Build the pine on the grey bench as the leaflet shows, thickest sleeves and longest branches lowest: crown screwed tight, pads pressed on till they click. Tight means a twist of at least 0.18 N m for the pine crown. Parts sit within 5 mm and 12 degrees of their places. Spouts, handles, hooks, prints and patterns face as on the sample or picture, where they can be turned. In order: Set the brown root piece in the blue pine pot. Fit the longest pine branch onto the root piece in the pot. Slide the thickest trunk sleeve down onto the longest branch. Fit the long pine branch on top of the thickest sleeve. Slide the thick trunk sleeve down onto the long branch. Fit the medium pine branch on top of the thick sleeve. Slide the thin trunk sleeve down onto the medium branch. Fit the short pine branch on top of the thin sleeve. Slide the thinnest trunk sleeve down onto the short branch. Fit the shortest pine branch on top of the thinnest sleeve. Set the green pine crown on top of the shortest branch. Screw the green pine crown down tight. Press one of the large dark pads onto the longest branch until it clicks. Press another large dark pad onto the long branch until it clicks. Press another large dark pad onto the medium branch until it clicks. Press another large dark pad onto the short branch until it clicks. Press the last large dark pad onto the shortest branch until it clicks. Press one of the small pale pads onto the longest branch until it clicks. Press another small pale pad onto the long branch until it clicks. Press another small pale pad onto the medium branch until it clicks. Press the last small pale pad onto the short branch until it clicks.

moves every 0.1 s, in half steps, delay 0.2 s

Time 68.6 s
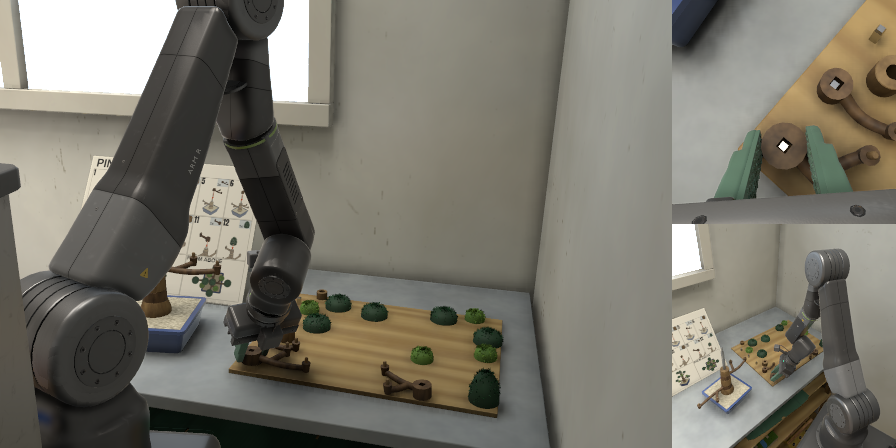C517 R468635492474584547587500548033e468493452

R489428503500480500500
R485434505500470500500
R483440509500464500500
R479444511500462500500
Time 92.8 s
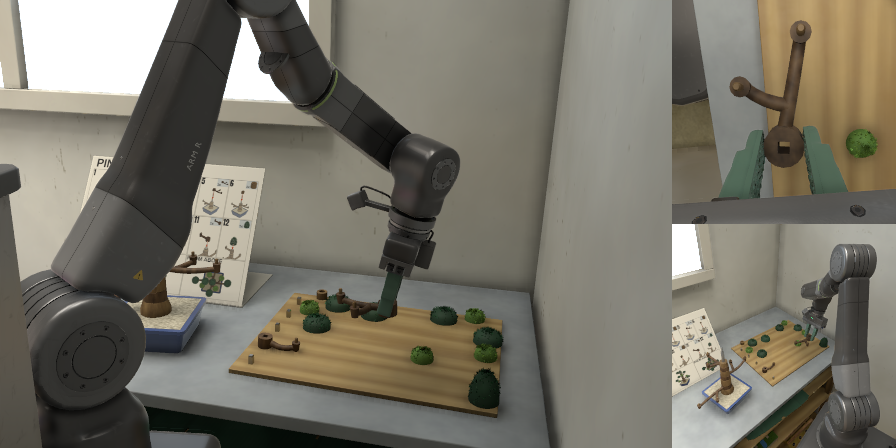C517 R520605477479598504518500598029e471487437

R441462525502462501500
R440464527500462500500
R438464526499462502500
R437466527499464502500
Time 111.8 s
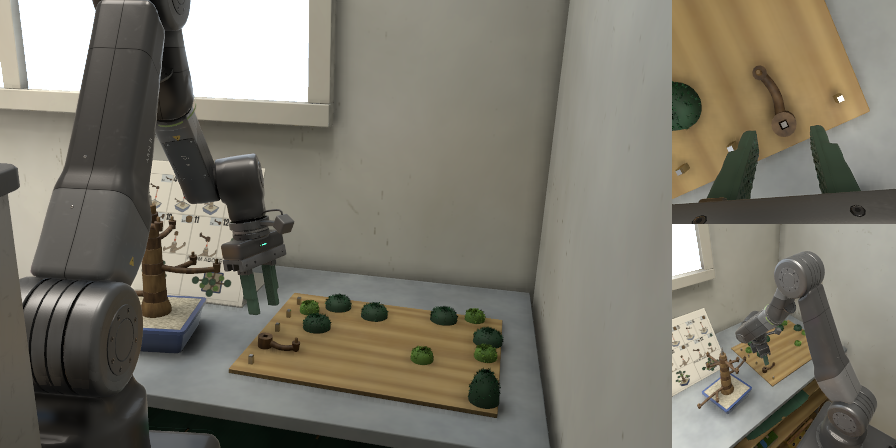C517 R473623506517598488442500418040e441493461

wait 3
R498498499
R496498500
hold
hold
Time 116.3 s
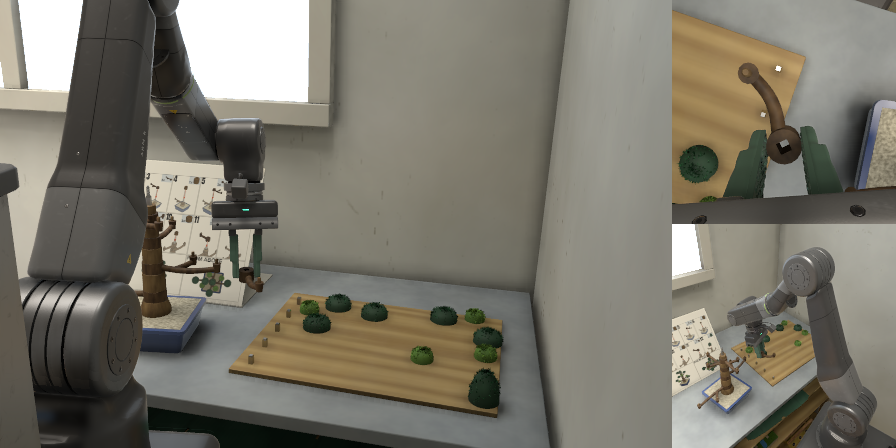C517 R464606506502598478400500493025e439488453

R479470499499540502500
R478470501500540500500
R479470499500538500500
R479470499500538500500
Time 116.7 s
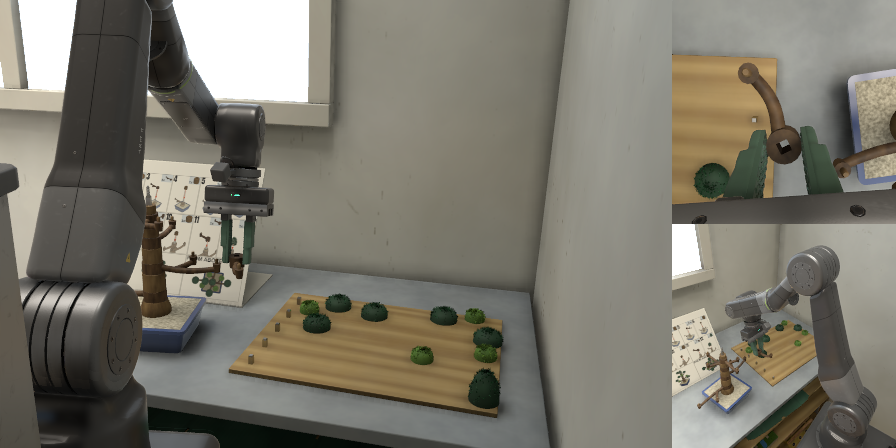C517 R460599507495597478402500522025e439486450

R478470501499538502500
R477470500499538502500
R477472500500538500500
R477472500500540500500
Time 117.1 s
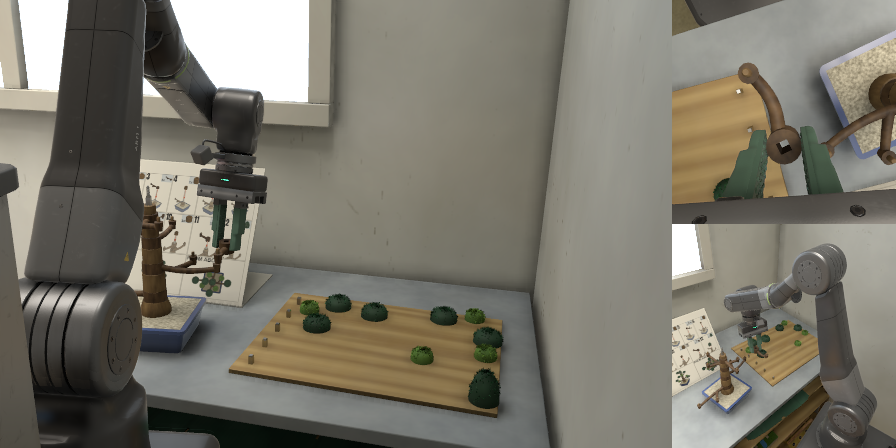C517 R455593507489597480413500549025e438484446

R478472501499540502500
R478472501499538502500
R478470501500538500500
R476472502500538500500
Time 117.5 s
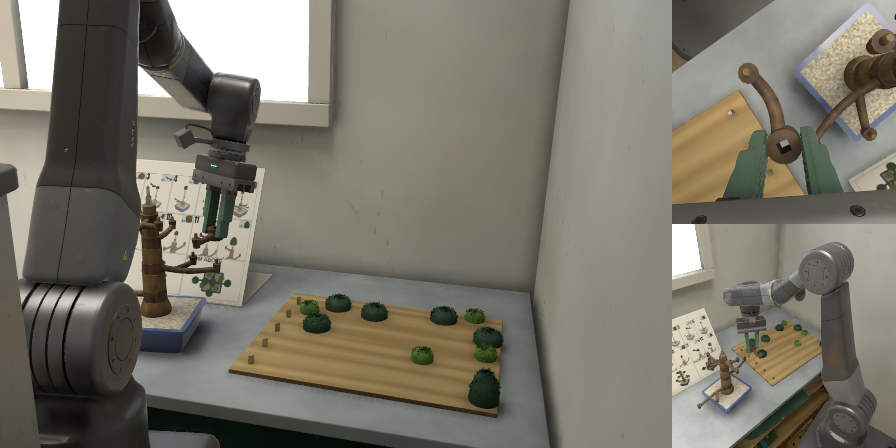C517 R450587508483597483431500572025e437482442

R476472502499538502500
R476472502499538502500
R475474503500538500500
R475474503502540501500
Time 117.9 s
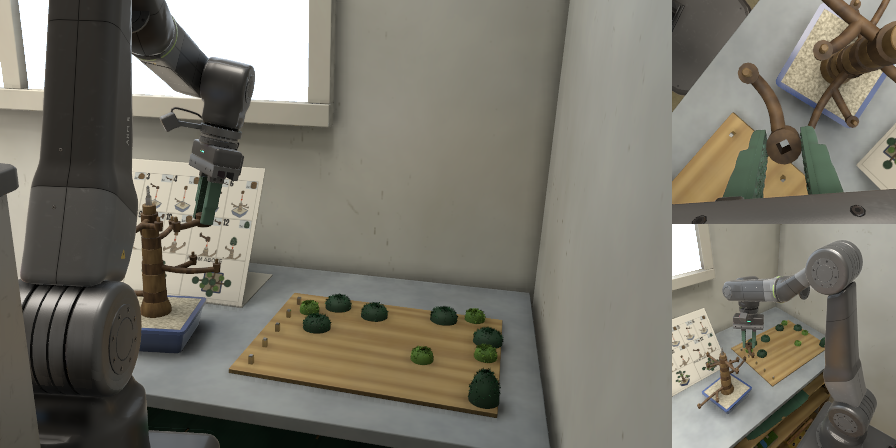C517 R445582509478597488454500589025e436480437

R475474503502540501500
R476474504500538500500
R475476506499538502500
R474476505499538502500
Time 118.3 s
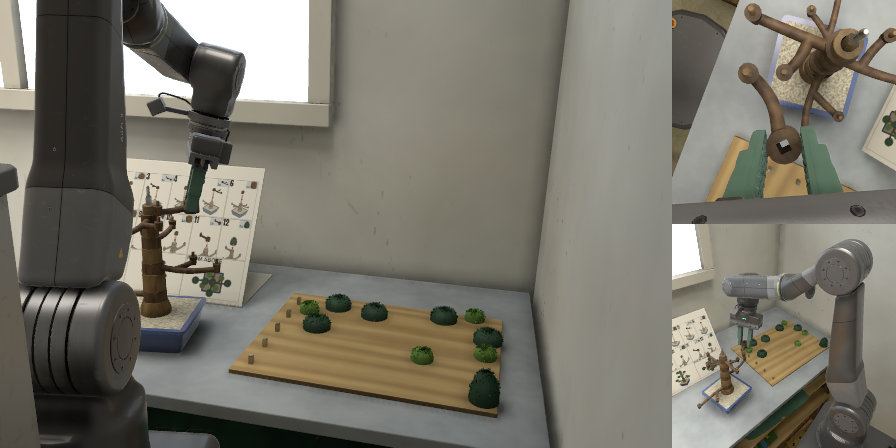C517 R440576510476597496482500598025e435478431

R474476505502538501500
R474476505502538501500
R474476505500540500500
R473476507500540500500
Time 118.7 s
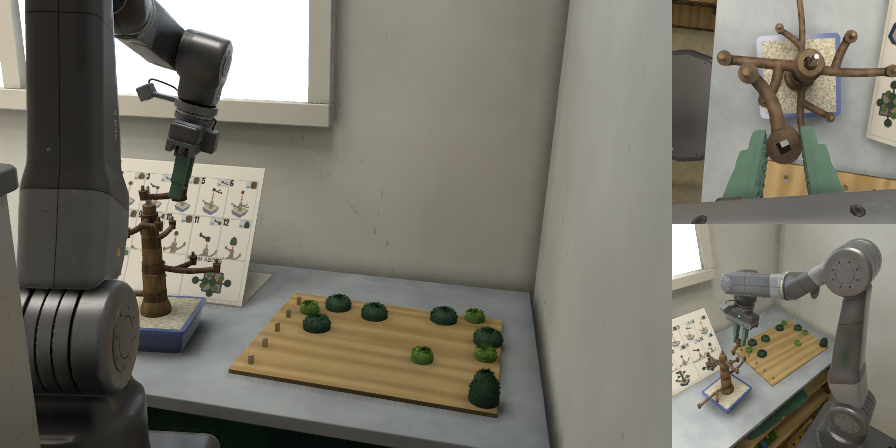C517 R434571512475597503510500599025e434477426

R469474509502536501500
R466472510501532503500
R469474509499522502500
R472478509500512500500
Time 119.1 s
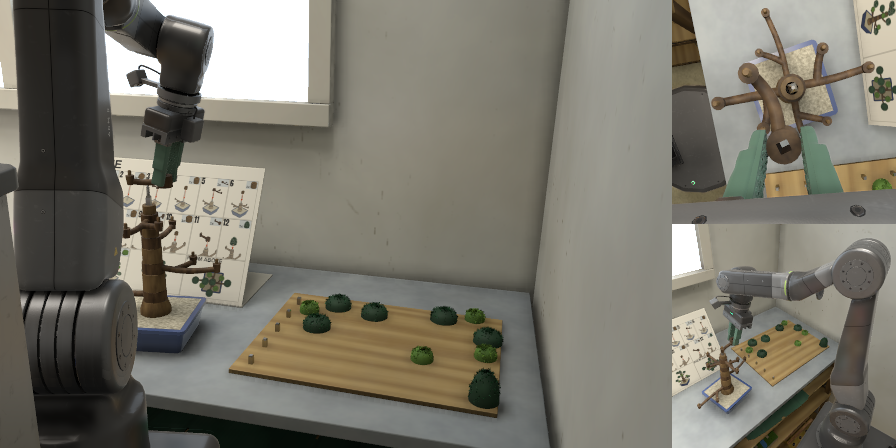C517 R428566514476597510537500593025e432476422

R484486504
hold
hold
R501500498
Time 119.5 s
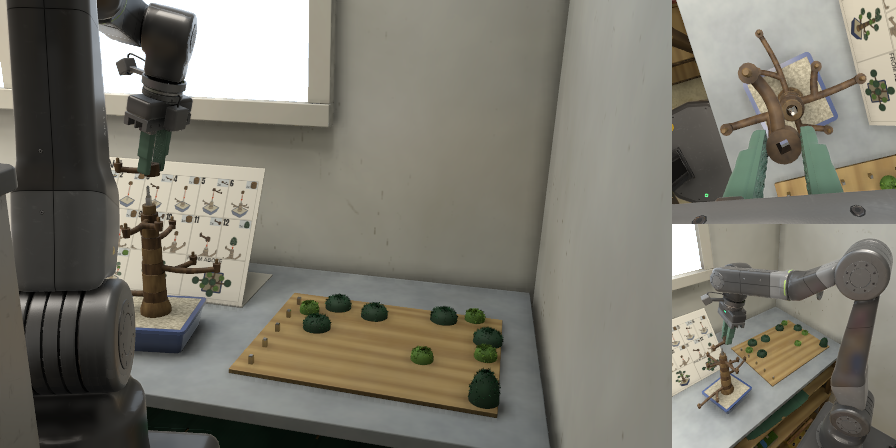C517 R424563515477597511542500591025e431475421

hold
hold
hold
R501500498500502500500
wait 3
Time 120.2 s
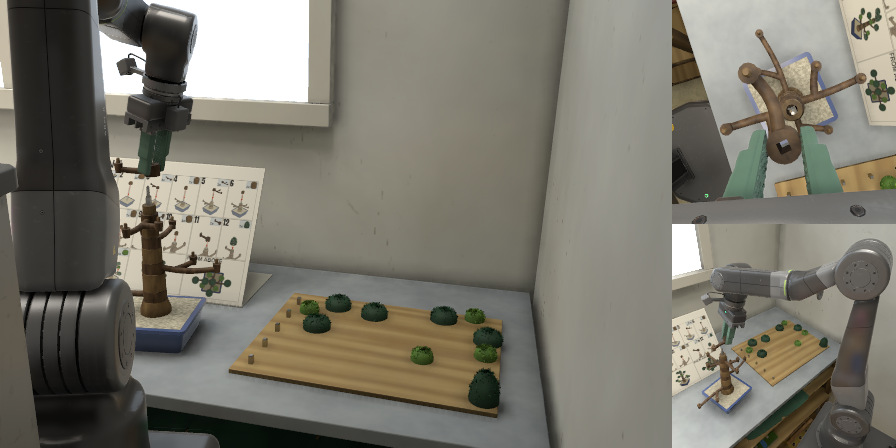C517 R424563515477597511543500590025e431475421

R493504508
R485510517
R481520519
R486528515502498501500
R493530508
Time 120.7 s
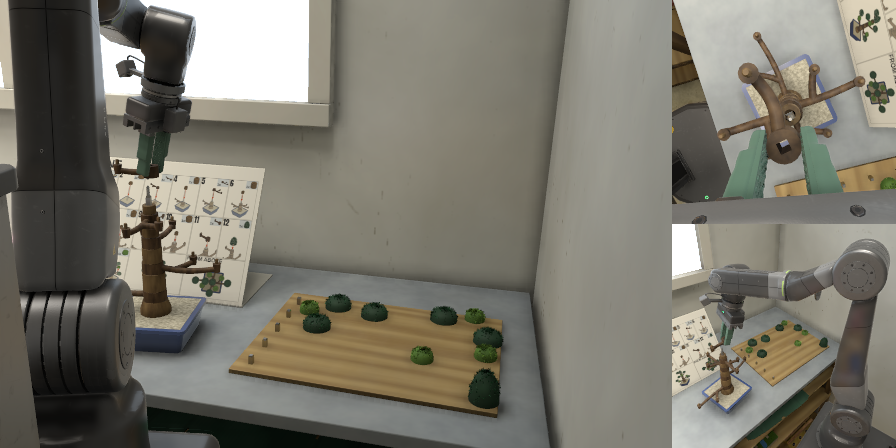C517 R422565518477597511543500590025e430476425

R497528501
R499526497
R501528498
R501526498
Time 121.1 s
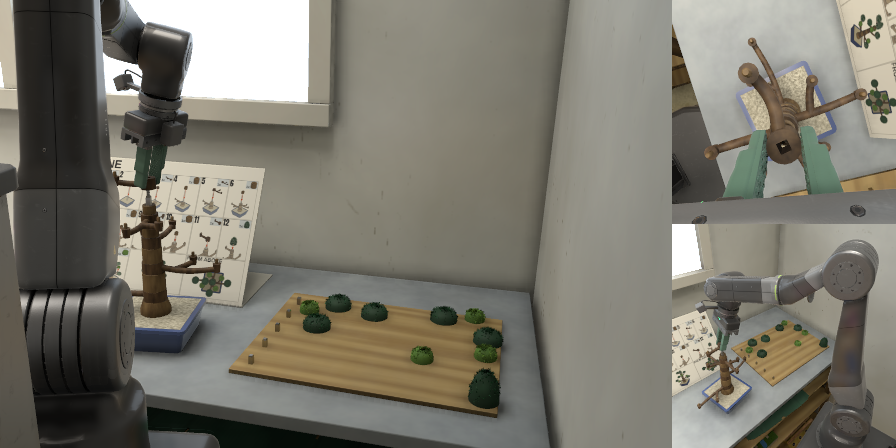C517 R420571519476596511542500591025e430477428

R501524498
R501514498
hold
hold
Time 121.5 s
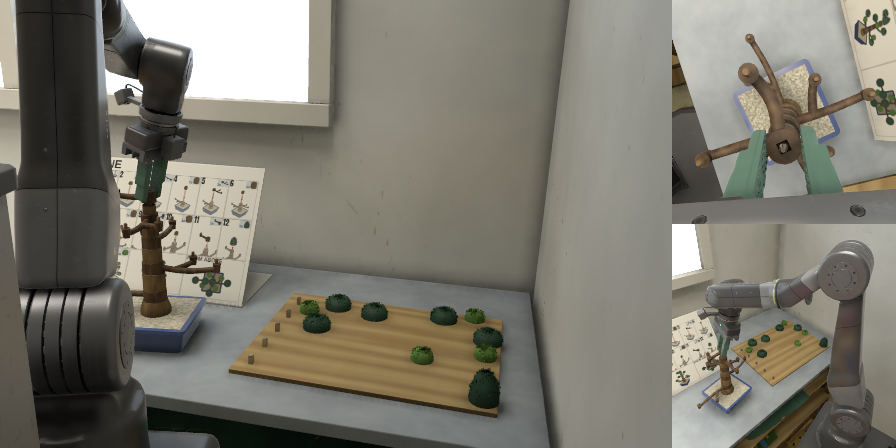C517 R420577519476596511542500591025e430478430

R501500498500500500510
hold
hold
hold
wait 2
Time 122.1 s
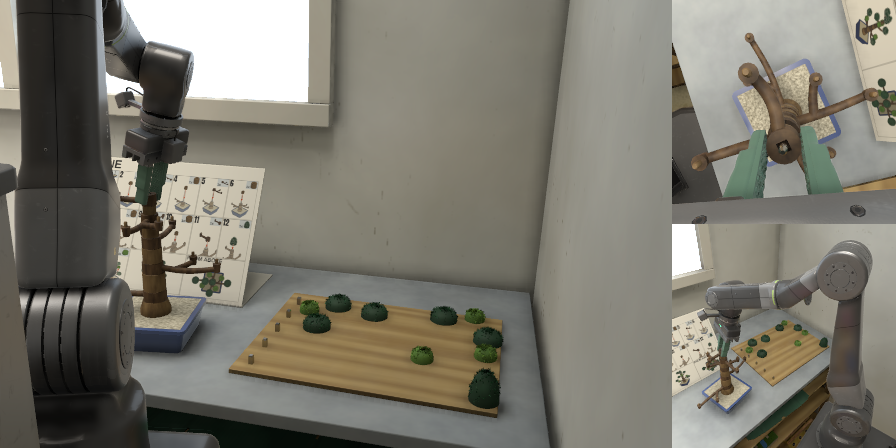C517 R420577519476596511542500591025e430478430

hold
hold
R506484494
R515466490500500500527
R533446485500498500500
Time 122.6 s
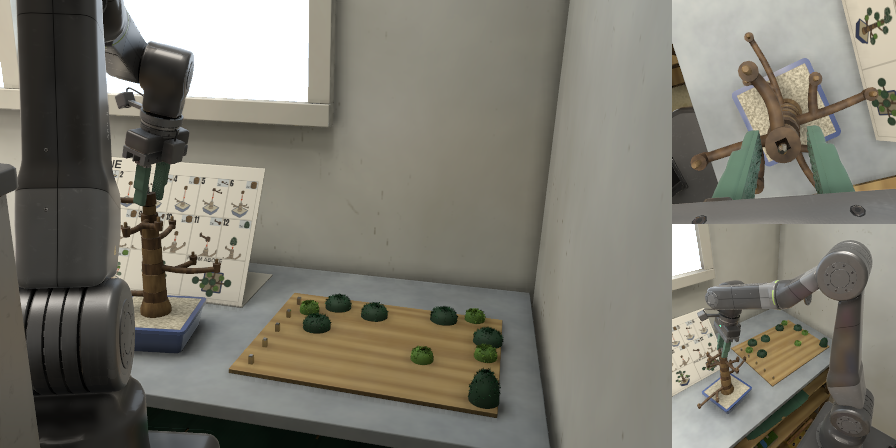C517 R421576519476596511542500591035e430478430

R549436476500492500500
R573444467499484497500
R592464460498474496500
R600488458499466495500
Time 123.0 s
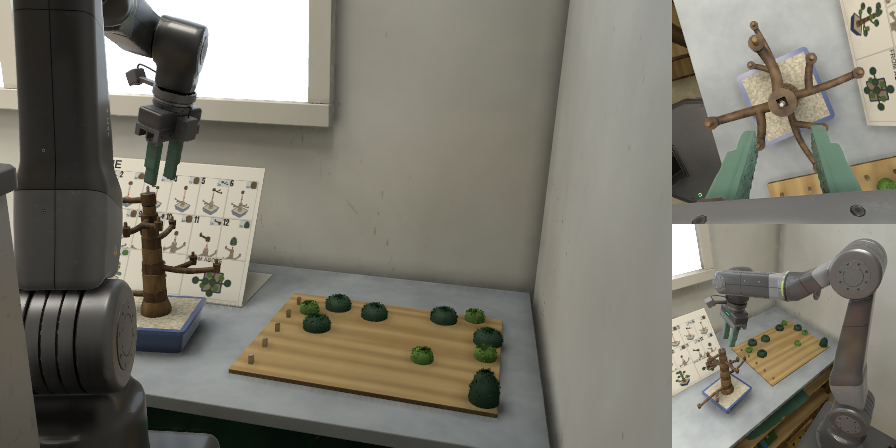C517 R431565514476597510536500593061e433476422

R600504458499462495500
R600518458497462493500
R600526458498462492500
R599534459500460493500
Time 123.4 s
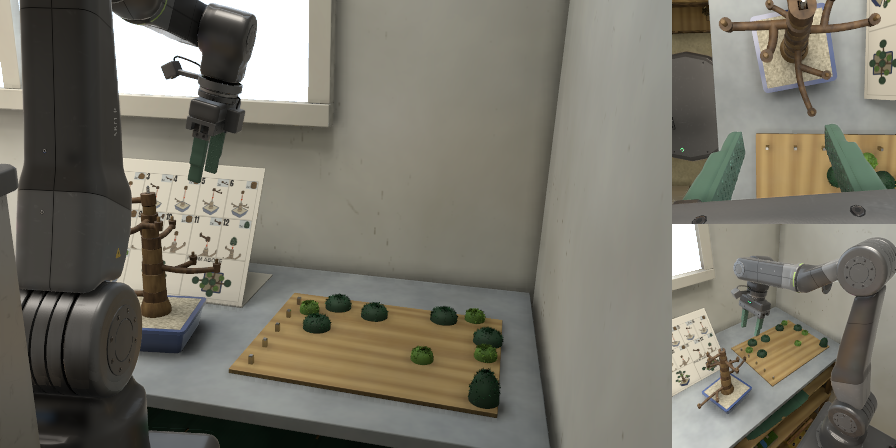C517 R453564506478597503511500599062e437475421

R598538461500460493500
R597544463500460493500
R595546462501460494500
R593548462501462494500
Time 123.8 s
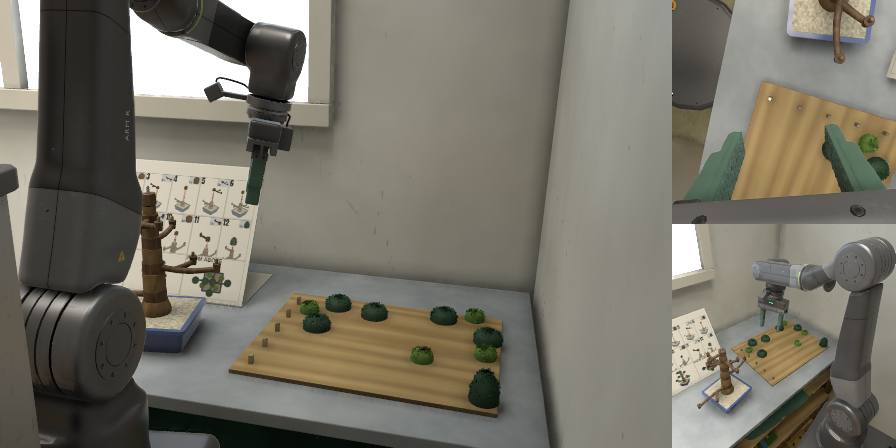C517 R474572497483598497481500598062e442477425

R592548464502462492500
R591552466502462492500
R591554466501460494500
R591554466501460494500
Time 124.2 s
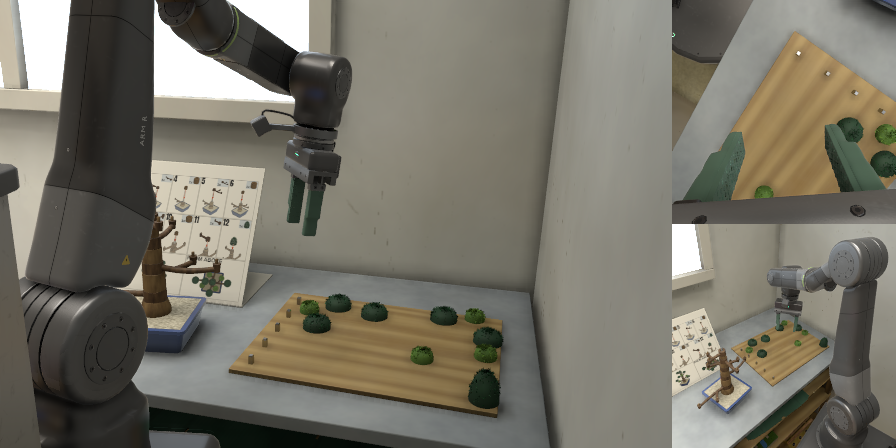C517 R494583489488599494454499589062e450479430

R591554466504462493500
R590554468504462493500
R590556468503460495500
R589556469505460496500
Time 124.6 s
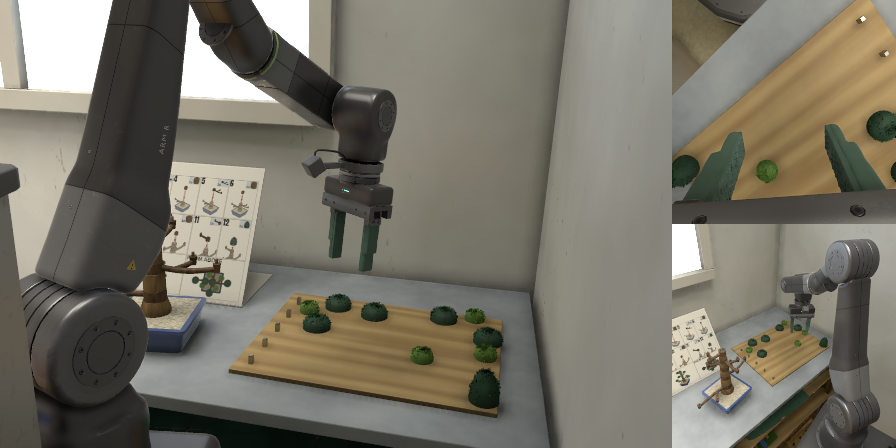C517 R514595482493600494431500572062e460483436

R589556469506462494500
R589554469506462494500
R589554469505462496500
R589554469505462496500
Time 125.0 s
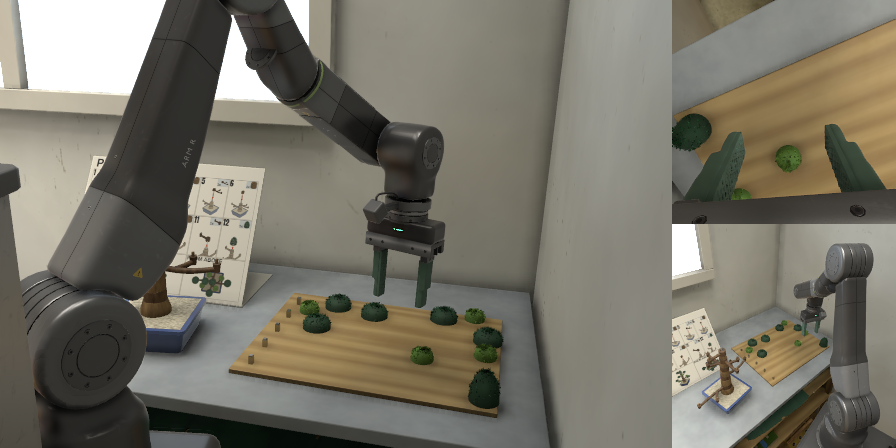C517 R533607476497600496413499549062e474489440

R589554469505464496500
R586552470504470498500
R580548471504478498500
R562536479
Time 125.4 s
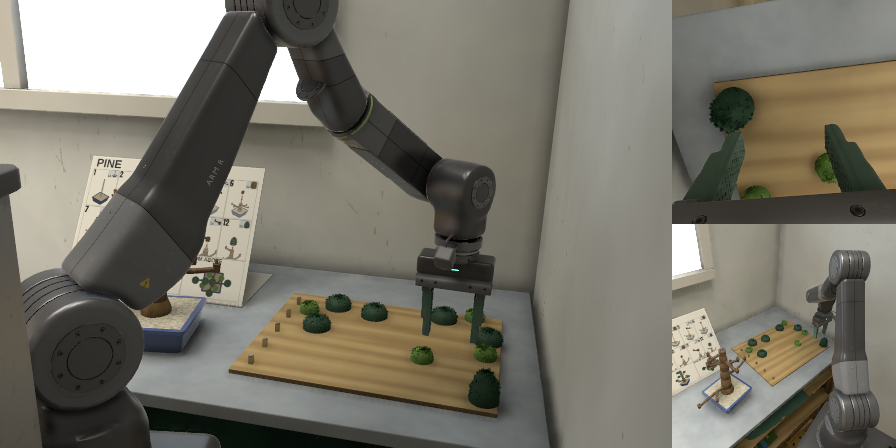C517 R553619469499600499403499525062e489499442

R539522486501496498500
R516510493
hold
hold
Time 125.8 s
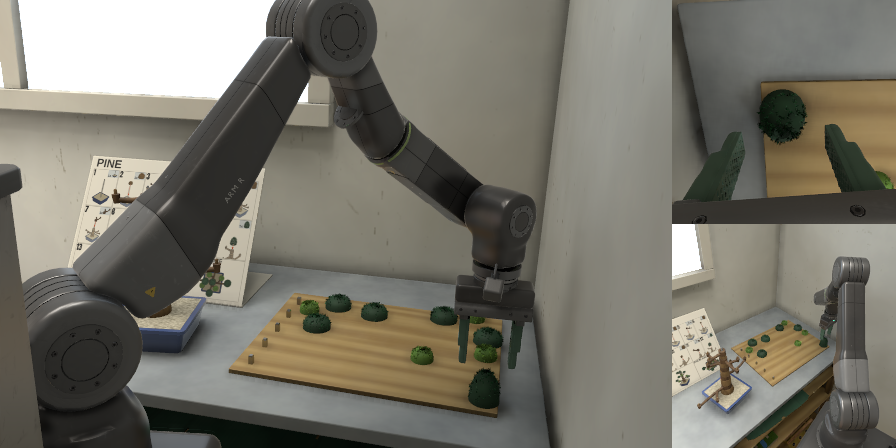C517 R562625466500600500402500520062e497505442

hold
hold
R497496501
hold
hold
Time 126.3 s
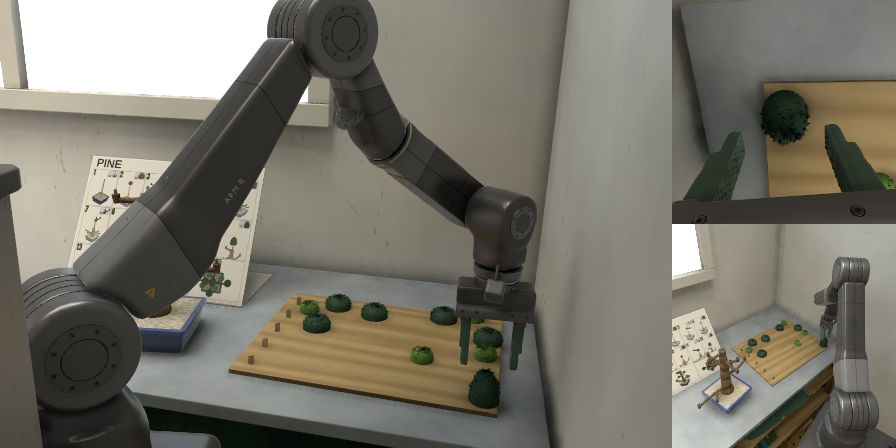C517 R562625466500600500402500520062e497504442

hold
R498512499
R498528499
R497550498
R498562499
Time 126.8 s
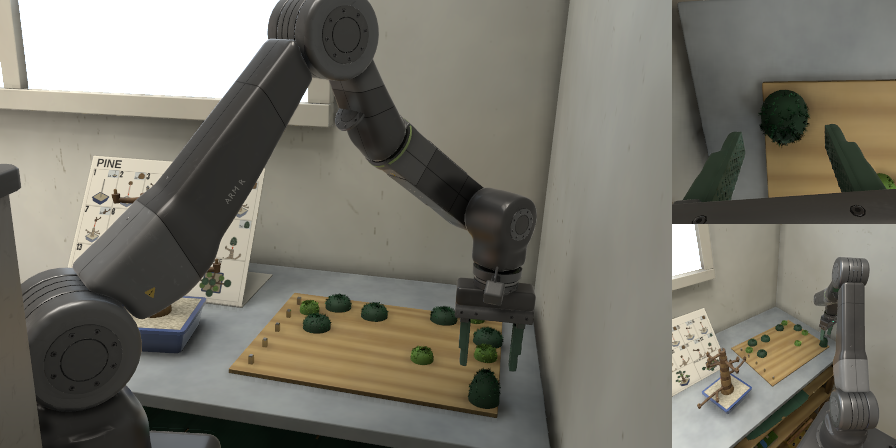C517 R562628466500600500402500520062e498506443

R498554499
R498536499
R498516499
hold
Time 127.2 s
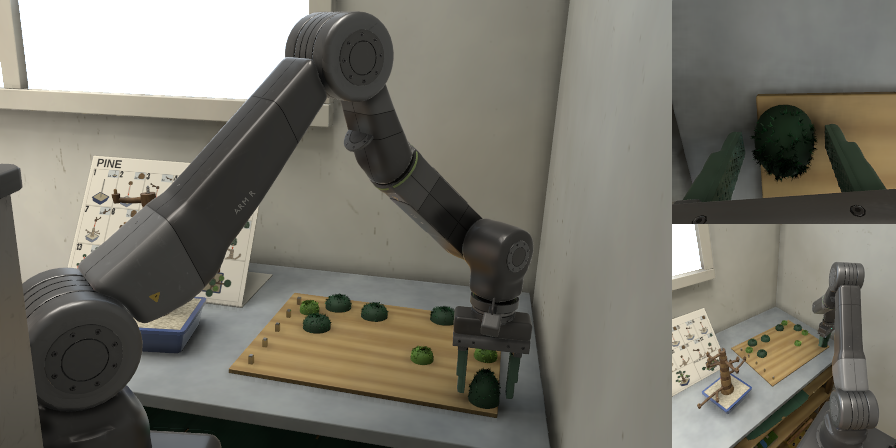C517 R562639466500600500402500520062e502512446

R498498499
R498498499500500500480
hold
hold
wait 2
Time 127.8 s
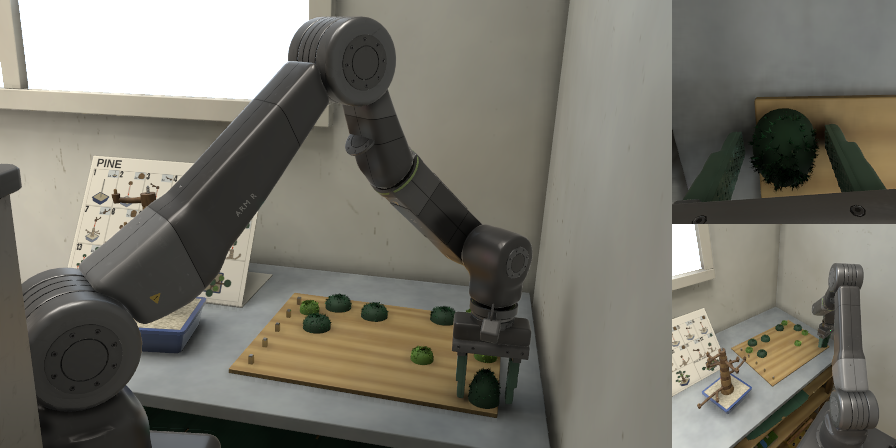C517 R562639466500600500402500520058e503512446

hold
R497498498500500500492
hold
R498498499
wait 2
R498484499
R498468499
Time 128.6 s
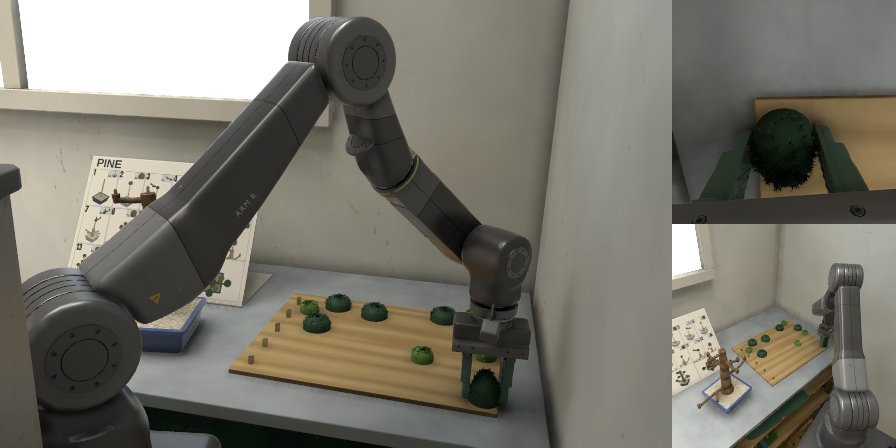C517 R562639466500600500402500520047e503512446

R496448500
R490432501500498500500
R474416505500490500500
R456408511500480500500
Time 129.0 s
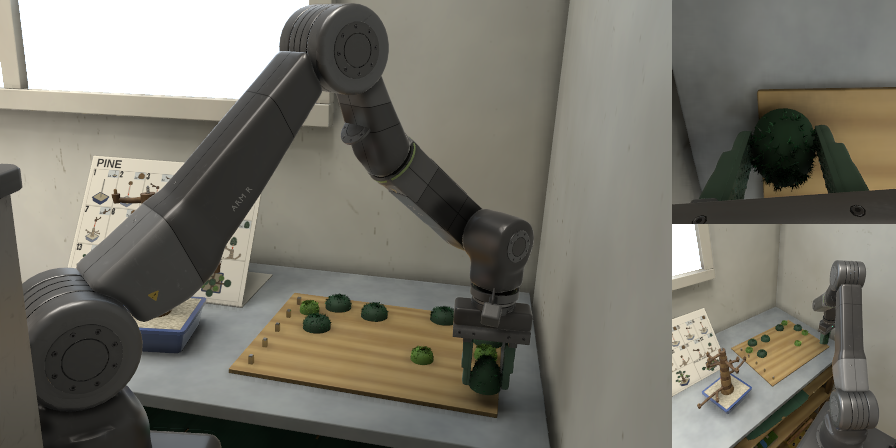C517 R561630466500600500402500519047e498507443

R440414518500472500500
R431426522500466500500
R426438523500464500500
R421446523500462500500
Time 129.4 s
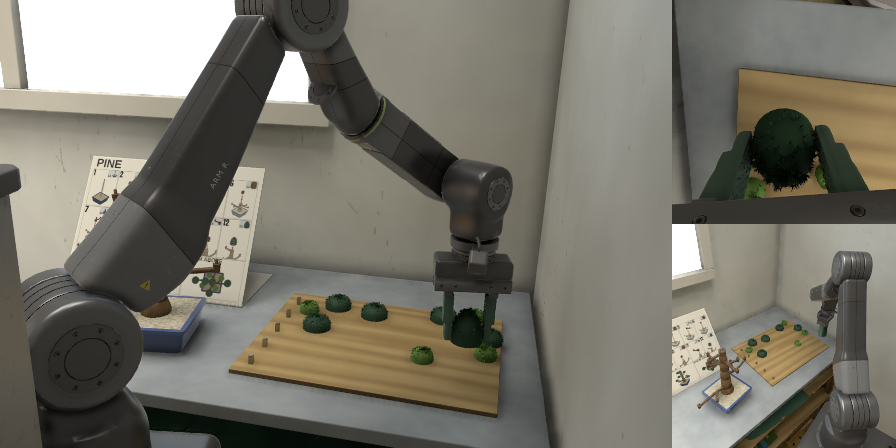C517 R550612470500600500400500500047e484495439

R416452524499462502500
R413456525501462503500
R412460526502462501500
R412462526500462500500
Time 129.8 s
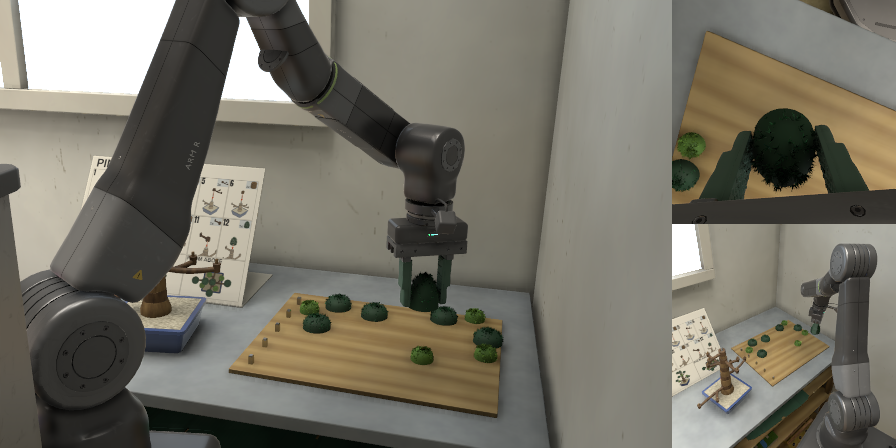C517 R532601476500600500404500472047e470486436

R412464526500464500500
R412466526500464500500
R409468527499462502500
R409468527499462502500
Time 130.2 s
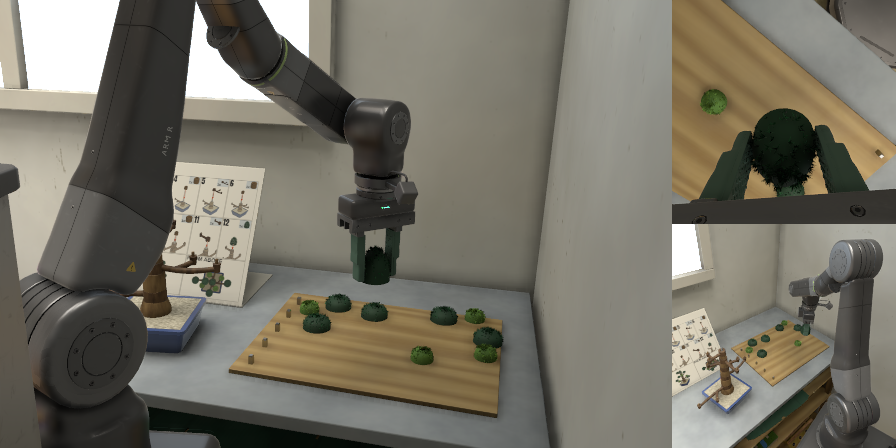C517 R514594482501600500416501446047e457481432

R409470527502462501500
R409470527502462501500
R409470527500462500500
R409470527500464500500
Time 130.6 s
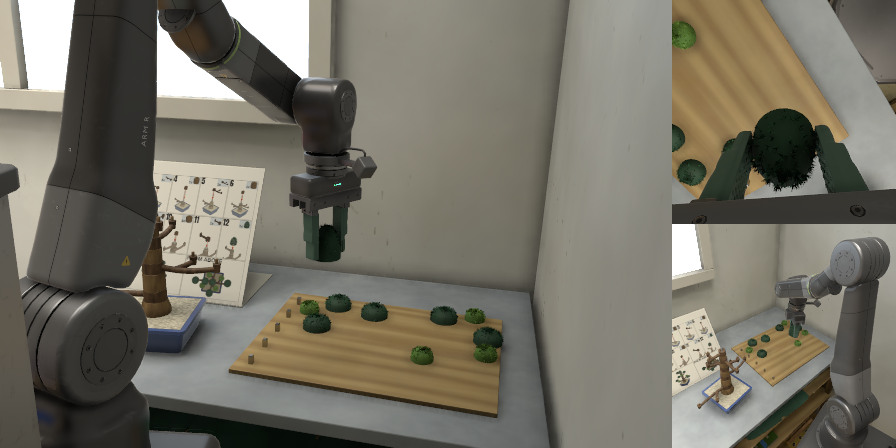C517 R494587488501600500434500425047e447478427

R410472525501464503500
R410470525501462503500
R409470527500462500500
R409470527500462500500
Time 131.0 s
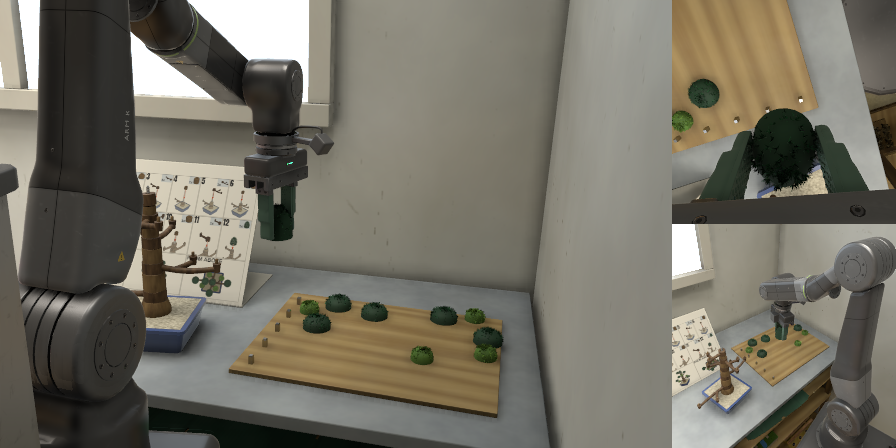C517 R475581494500600500458500409047e439476422

R410472525499462502500
R410472525501462503500
R410470525502464501500
R410470525502464501500
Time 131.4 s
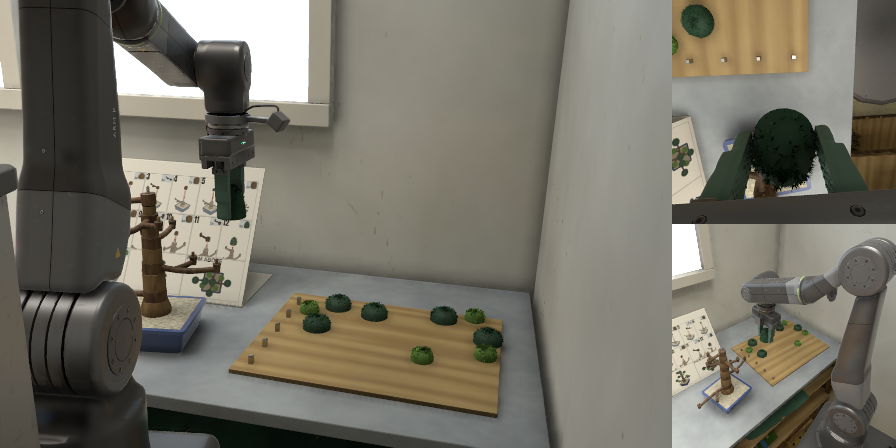C517 R456575500501600500485500401047e435475420

R407470526499464502500
R407470526499464502500
R408470524500472500500
R414472523502480501500
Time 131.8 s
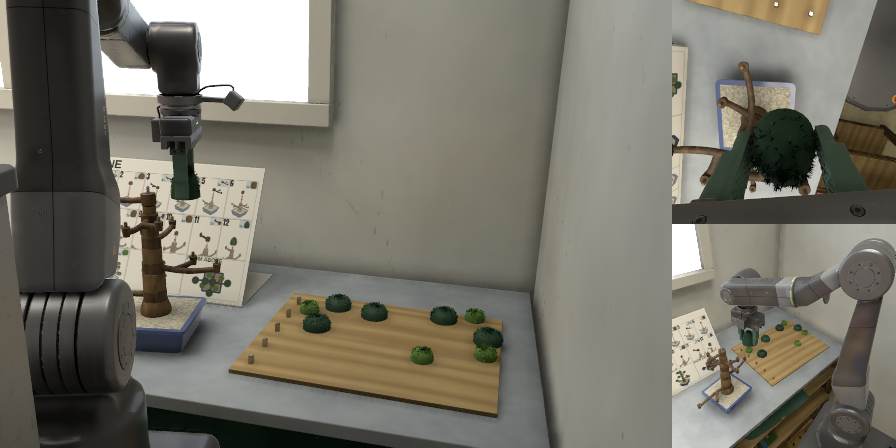C517 R436569506501600500512500401047e431475420

R436478517
R459486510499496502500
R481494505
hold
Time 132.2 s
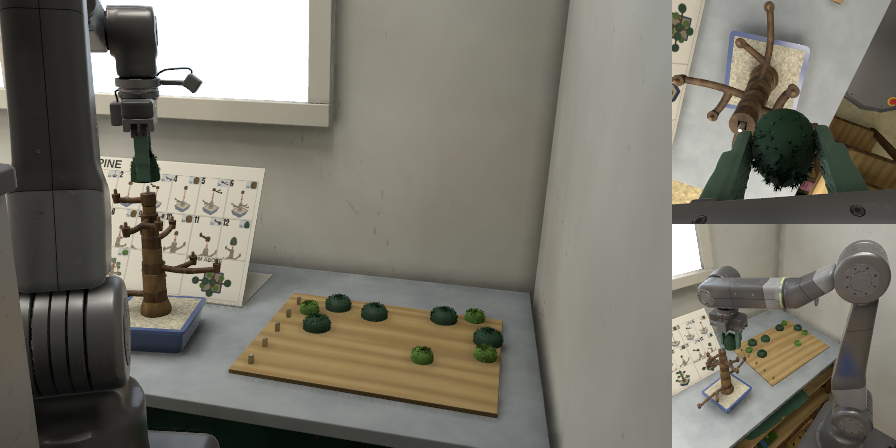C517 R421564510500600500522500402047e428476422

R501498498
hold
hold
hold
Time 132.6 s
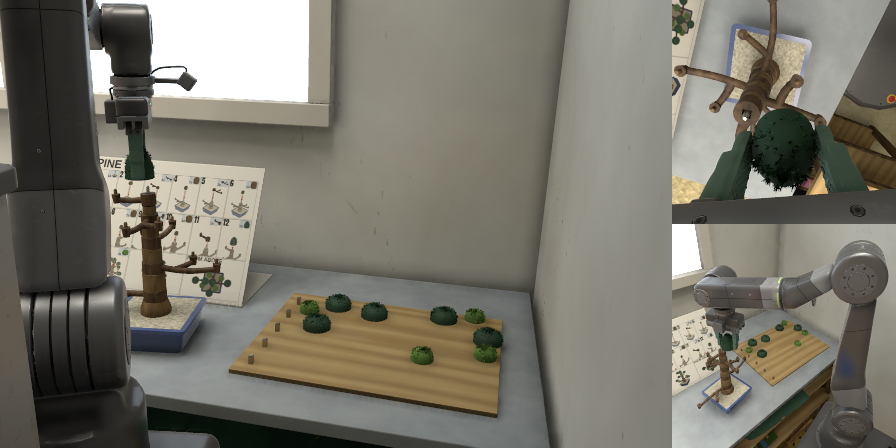C517 R420564510500600500522500402047e427476423

R504500498
hold
hold
hold
R500504512
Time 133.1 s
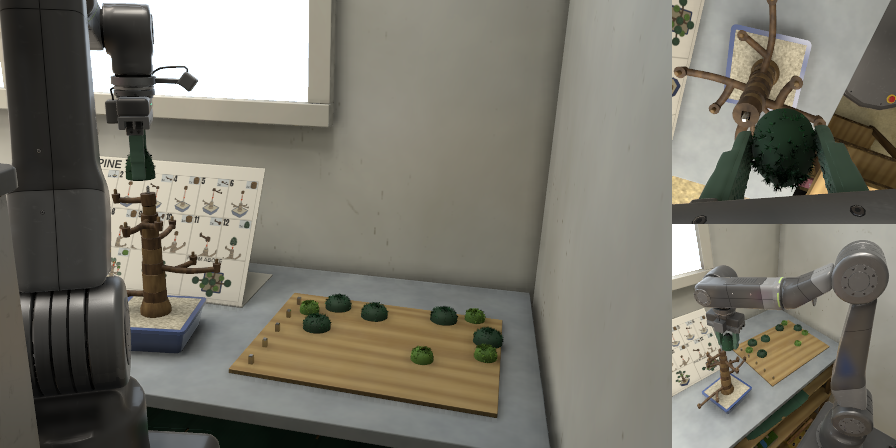C517 R421564510500600500522500402047e427476423

R500508528
R501516540
R501522540
R501524526
R499522509
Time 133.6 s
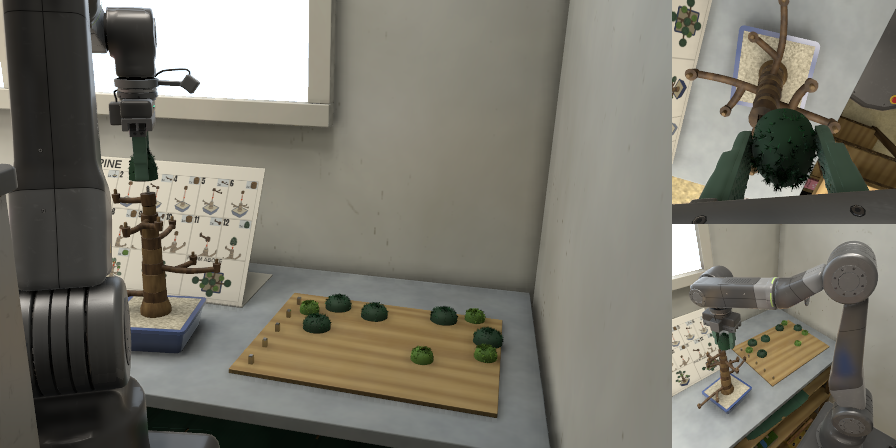C517 R421567516500600499522499402047e426478431

hold
R499502497503500499500
hold
hold
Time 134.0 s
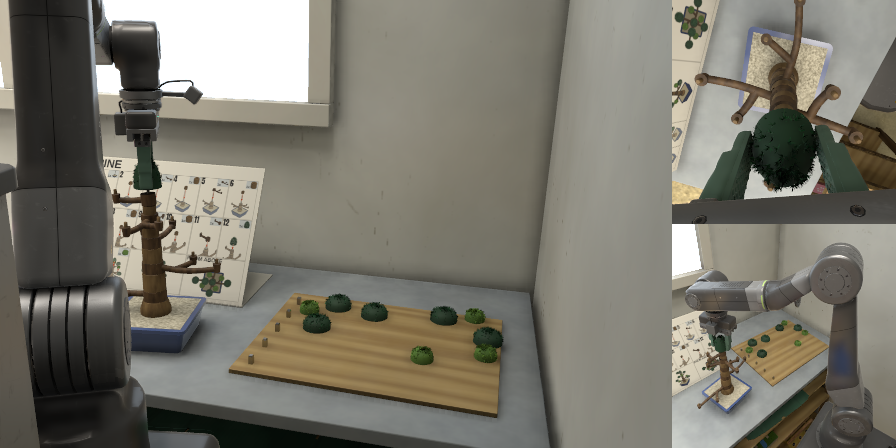C517 R421570519500600500522500402047e425479432

R501500498502512501500
R501500498502528501500
R501500498502560501500
R501500498502590501500
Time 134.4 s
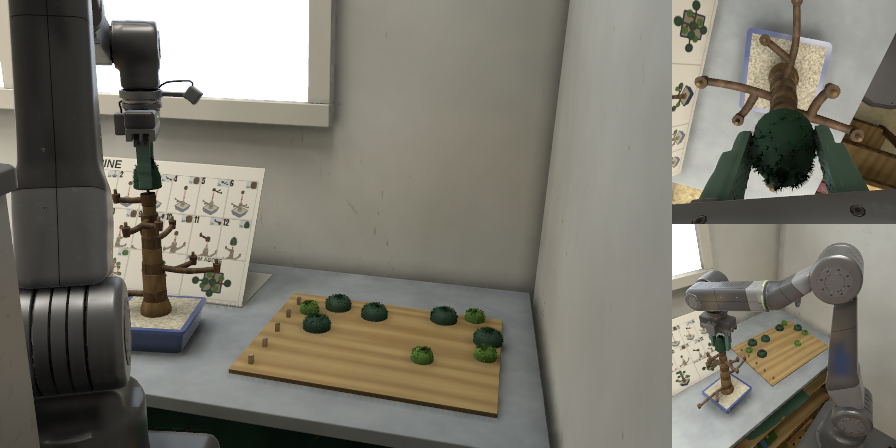C517 R421570519500600500512500401047e425479432

R501500498502604501500
R501500498500606500500
R502500497500606500500
R502500497500606500500
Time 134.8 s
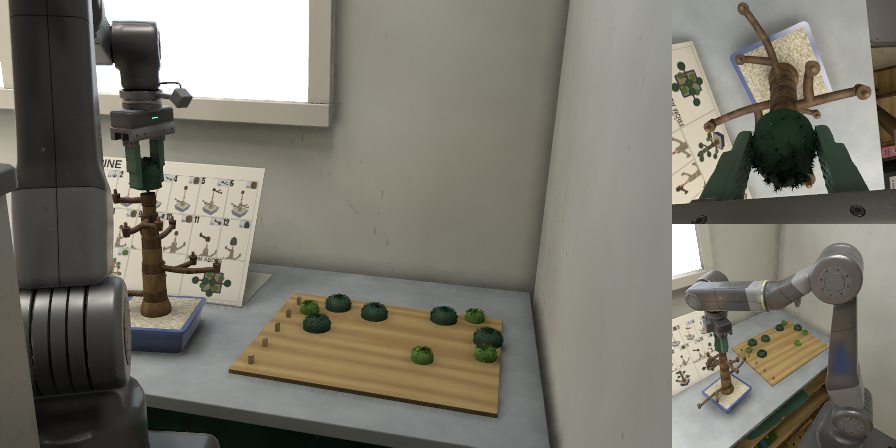C517 R421570519500600500444500417047e425479433

R502500497500606500500
R502500497501606498500
R502500497501606498500
R502500497500606500500
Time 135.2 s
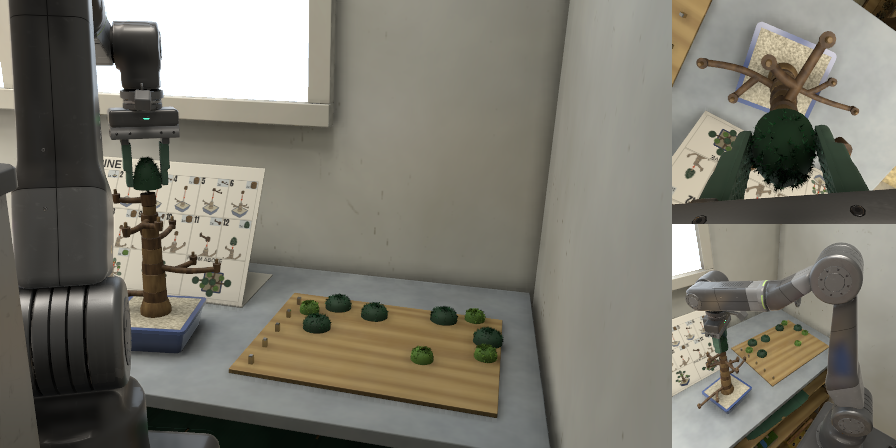C517 R421570519500600500402500481047e426479432

R502500497500606500500
R502500497501606498500
R502500497500606500500
R501500498500608500500
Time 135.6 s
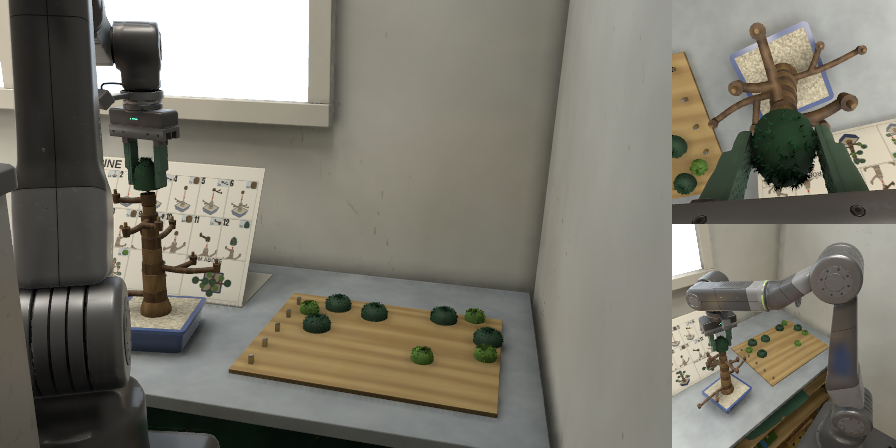C517 R421570519500600500417500556047e426479432

R501500498498608499500
R499500497500606500500
R499500497500606500500
R501500498500606500500
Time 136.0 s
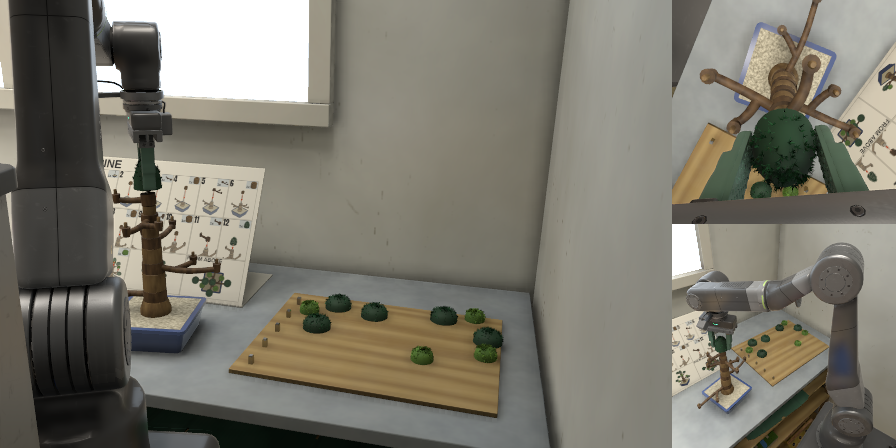C517 R421570519500600501482499598047e426479432

R501500498500606500500
R501500498500606500500
R501500498500606500500
R501500498500600500500
